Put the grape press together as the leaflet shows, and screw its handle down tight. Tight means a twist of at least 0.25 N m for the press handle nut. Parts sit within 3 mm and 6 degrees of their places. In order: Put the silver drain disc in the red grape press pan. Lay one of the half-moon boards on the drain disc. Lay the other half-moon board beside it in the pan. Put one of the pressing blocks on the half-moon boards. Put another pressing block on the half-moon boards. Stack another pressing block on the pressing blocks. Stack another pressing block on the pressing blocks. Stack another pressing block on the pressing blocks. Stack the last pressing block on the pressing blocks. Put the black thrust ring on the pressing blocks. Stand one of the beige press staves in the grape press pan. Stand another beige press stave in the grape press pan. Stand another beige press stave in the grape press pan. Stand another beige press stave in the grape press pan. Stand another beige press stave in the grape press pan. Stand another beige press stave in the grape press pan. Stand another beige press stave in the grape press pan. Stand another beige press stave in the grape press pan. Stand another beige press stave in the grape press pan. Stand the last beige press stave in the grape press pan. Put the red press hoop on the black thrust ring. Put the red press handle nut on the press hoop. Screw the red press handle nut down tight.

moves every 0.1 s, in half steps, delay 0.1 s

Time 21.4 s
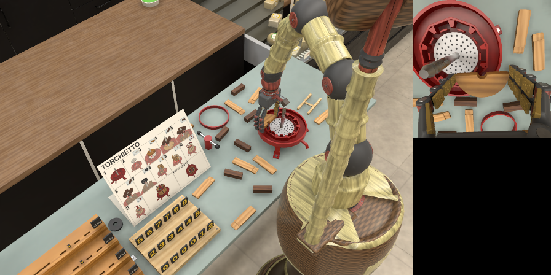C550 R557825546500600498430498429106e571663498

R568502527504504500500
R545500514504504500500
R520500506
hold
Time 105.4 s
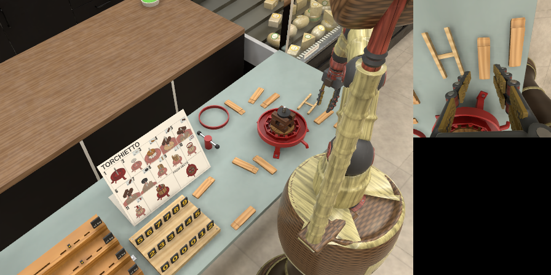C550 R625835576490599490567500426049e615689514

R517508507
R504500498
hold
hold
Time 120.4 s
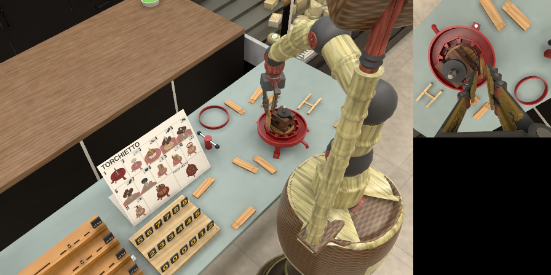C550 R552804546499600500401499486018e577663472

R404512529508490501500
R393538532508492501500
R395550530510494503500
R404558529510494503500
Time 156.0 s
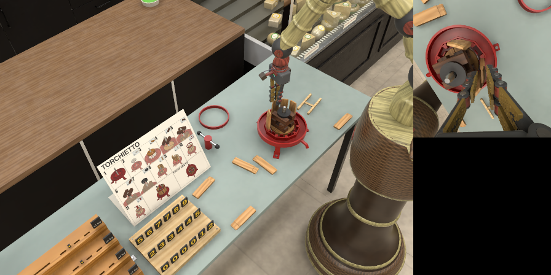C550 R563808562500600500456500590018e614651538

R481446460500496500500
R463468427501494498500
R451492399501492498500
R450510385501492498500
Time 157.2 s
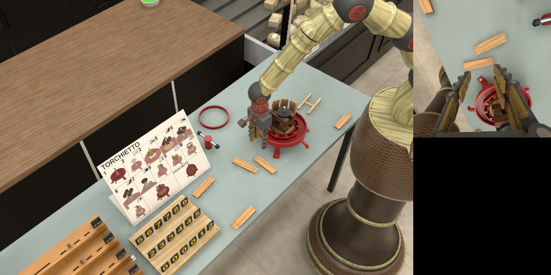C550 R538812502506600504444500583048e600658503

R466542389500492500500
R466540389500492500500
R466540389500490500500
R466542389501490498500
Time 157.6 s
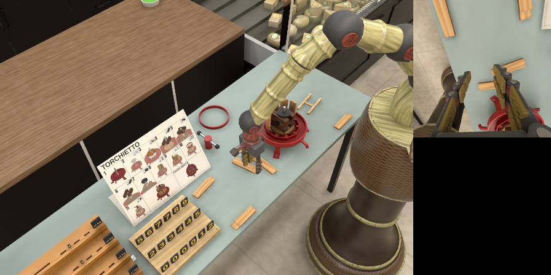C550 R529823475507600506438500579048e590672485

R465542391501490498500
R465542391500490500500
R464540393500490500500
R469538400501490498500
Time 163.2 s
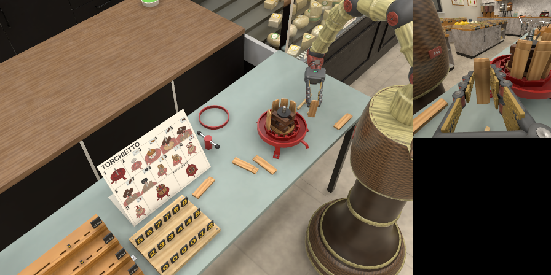C550 R608826572486521403401499514031e639714594

R499538511488492500500
R502528501496496500500
R502522497
R502512497
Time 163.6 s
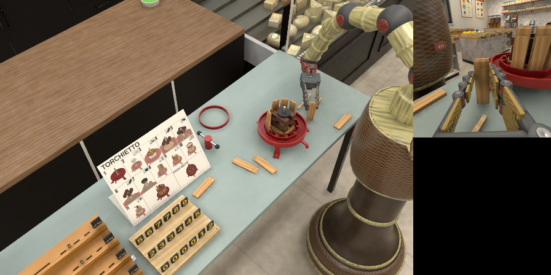C550 R607833575491513401400499509031e636731597

hold
hold
R502502497501498498515
hold
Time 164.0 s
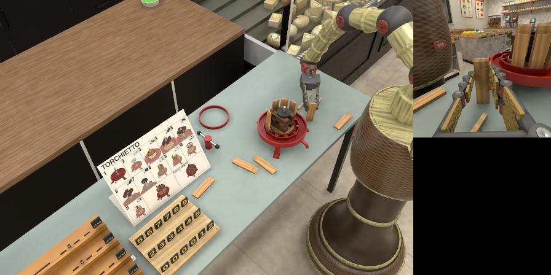C550 R607834575491513401400499509031e636733598

hold
hold
hold
hold
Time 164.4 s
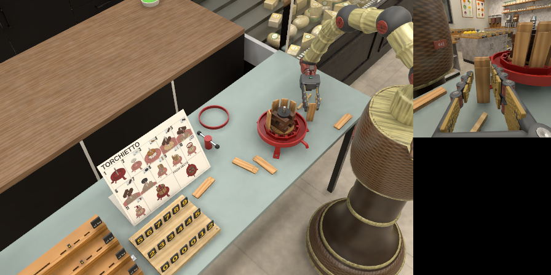C550 R607835575491513401400499509041e636734597

hold
hold
R501494507
R503492531
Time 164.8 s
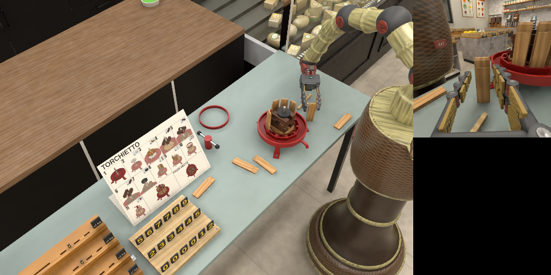C550 R607835575492513401400499508046e636733597

R501484547507504499484
R492472539527516497500
R485460523542524494500
R483458509549526491500
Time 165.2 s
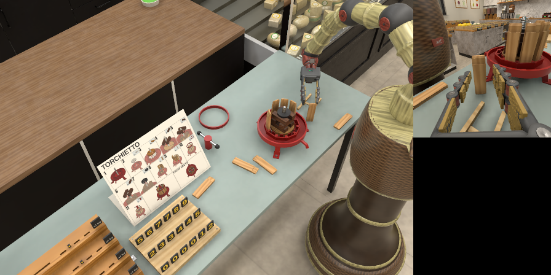C550 R606831583485525404401500516046e639728599

R481462501548528488500
R479464500548528488500
R482466499548530483500
R485466494546532480500
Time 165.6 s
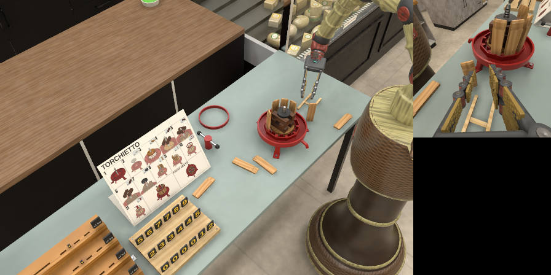C550 R602824584470558424407499536030e644696590

R488464489545534477500
R492464482544540474500
R496466475544548470500
R503472470538556464500
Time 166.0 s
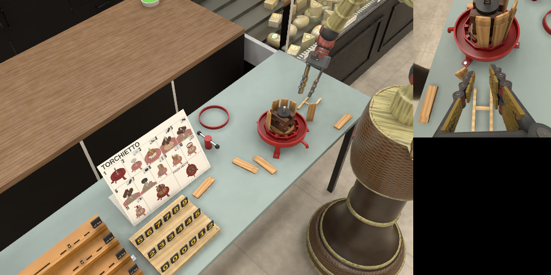C550 R600817581468587463424500565030e647664564

R509478468532564463500
R513488473525562468500
R515496477516558472500
R515502481509554475500
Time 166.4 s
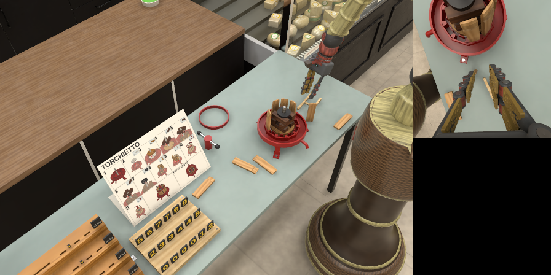C550 R602814575479597490456500590030e645653550

R515506485506546481500
R515508485504538484500
R515506485501536487500
R515506485501534487500
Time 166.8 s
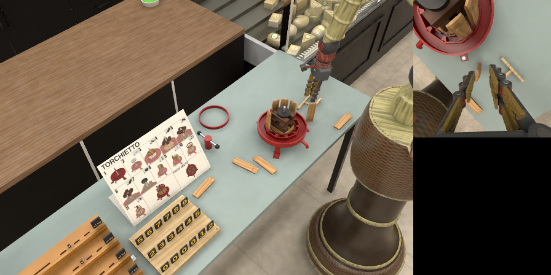C550 R605815572492600499487500599030e636647549

R516506488500532488500
R512506491500526491500
R509502496501516494500
hold
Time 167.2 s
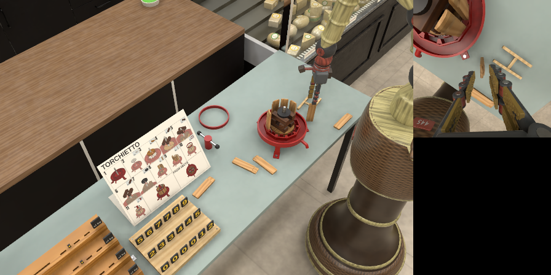C550 R607817570499600500507500600030e630647550

R501496498
hold
R501502498
R502518501497500501500
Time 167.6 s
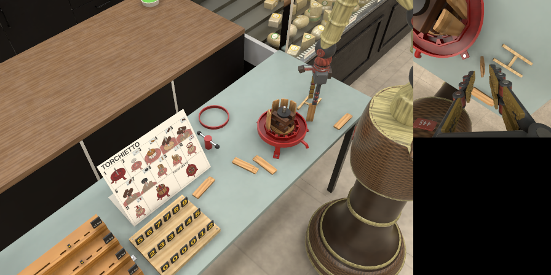C550 R607817570500600501509499600030e630647550

R502534501497500501470
R502536501
R501528498
R501512498
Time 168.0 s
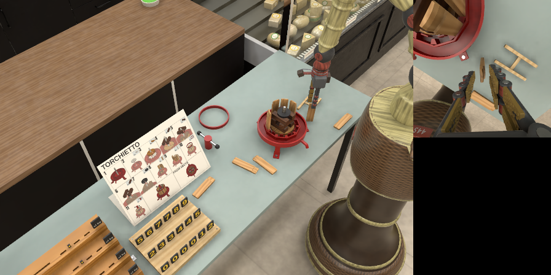C550 R607825570500600499509501600029e625653554

hold
R504496497
hold
hold
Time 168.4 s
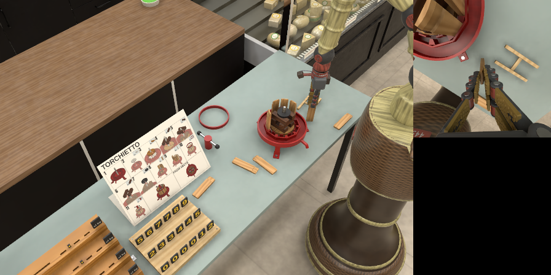C550 R607825570500600499509501600008e625654555

hold
hold
hold
R501498498
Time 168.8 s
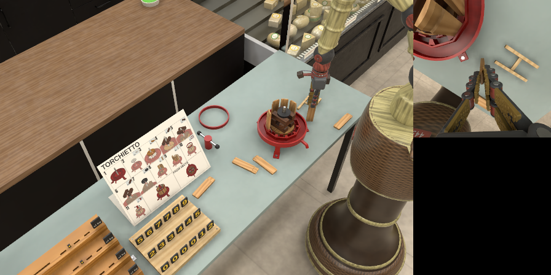C550 R607825570500600499509501600007e625654555

hold
hold
R499474497
R494450503500494500500
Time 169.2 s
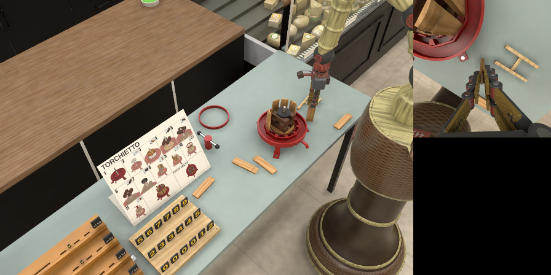C550 R607825570500600499509501600007e625654555

R470434520500474496500
R446432536501454489500
R421430538503442483500
R410432530505438482500
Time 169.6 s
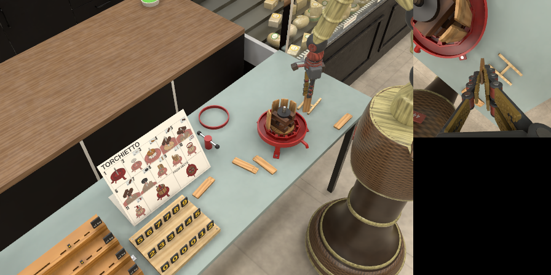C550 R599811575504600501485500599007e628647549

R401440513503436490500
R395452496500438500500
R392466483496440507500
R391478473491440511500
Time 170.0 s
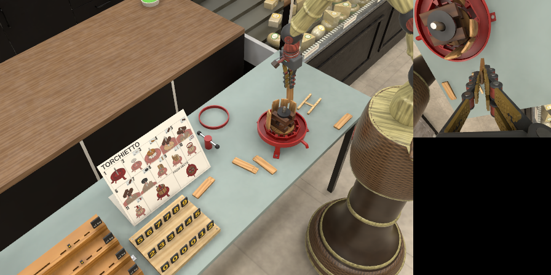C550 R576800577509599505443501582007e623645542

R396492460489440512500
R405506445486446513500
R439516429490462510500
R476520425494480506500
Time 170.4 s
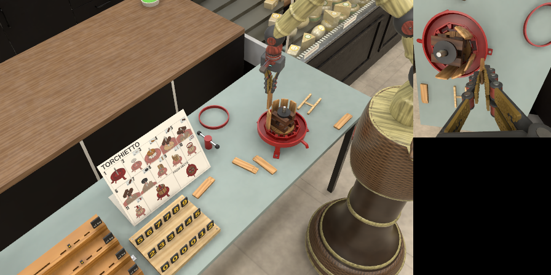C550 R555800568501600500414501552007e615649538

R500516438499492502500
R510510457
R508502482
R505500498
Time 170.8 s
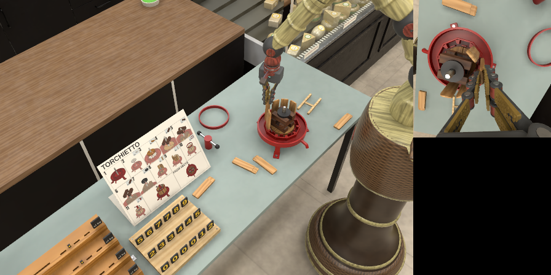C550 R554803556500600499411500546007e612650533

hold
hold
hold
hold
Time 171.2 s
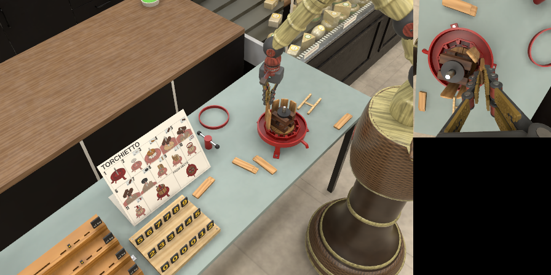C550 R554804556500600499412501547007e612650533

hold
R506496501
hold
hold
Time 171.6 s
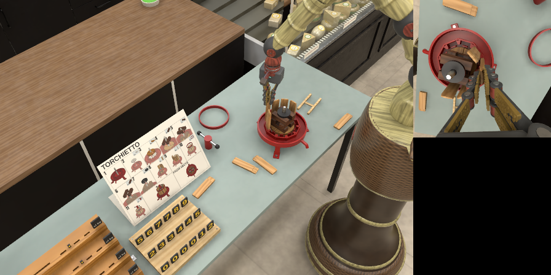C550 R554804556500600499412500547007e612650533

hold
R508498498503500499500
R514500496
R511504497
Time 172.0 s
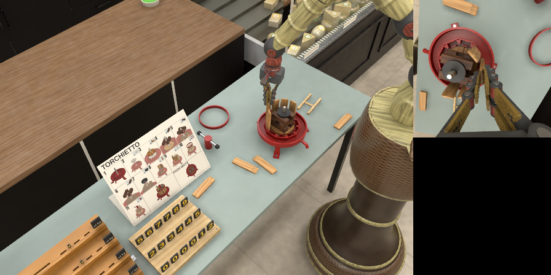C550 R555804556500600500412500547007e612649533

R507508499
R503512502
R502514501
R502508501
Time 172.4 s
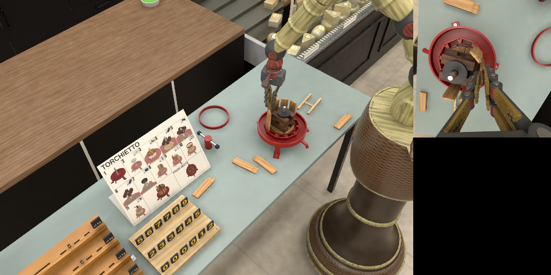C550 R555807555500600500412500547007e612650533

hold
hold
hold
hold
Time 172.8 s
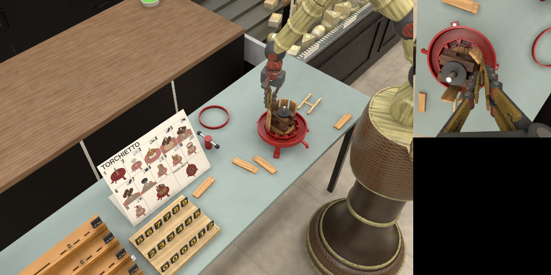C550 R555807555500600500412500547007e611651533

hold
R503498504
hold
hold
hold
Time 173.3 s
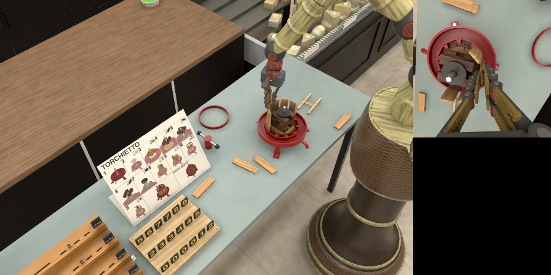C550 R555808555500600500412500547007e611651533

R502510501
R502520501500500500511
R502516501
hold
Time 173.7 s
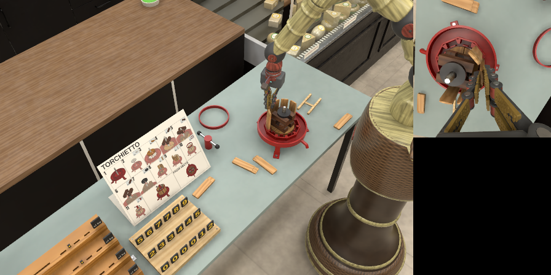C550 R555810555501600500412501547007e609653534

hold
R504500500
hold
hold
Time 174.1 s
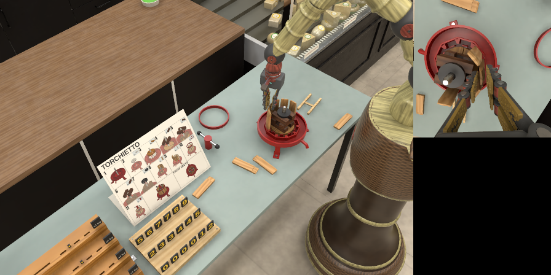C550 R555811555501600500412501547018e609654534

hold
hold
hold
hold
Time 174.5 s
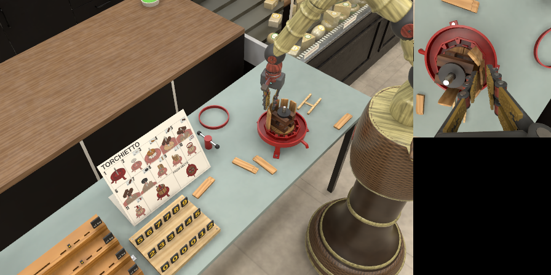C550 R555811555500600500412501547018e609653534

hold
hold
hold
hold
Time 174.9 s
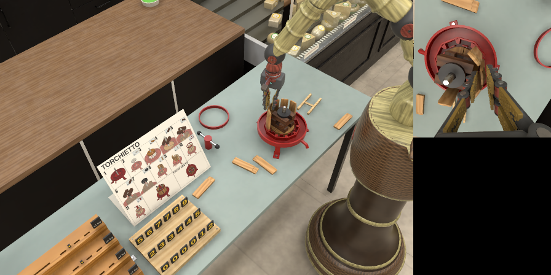C550 R555811555500600500412501547018e609653534

hold
R503472502
R501448498500498500530
R497440480499488502500
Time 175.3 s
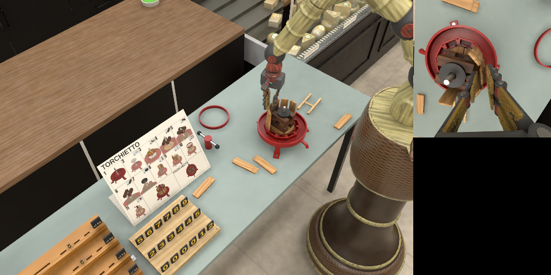C550 R555809555501600500412501547018e610652534

R490454456497474501500
R476480425496454500500
R463508402496436500500
R460540395497430501500
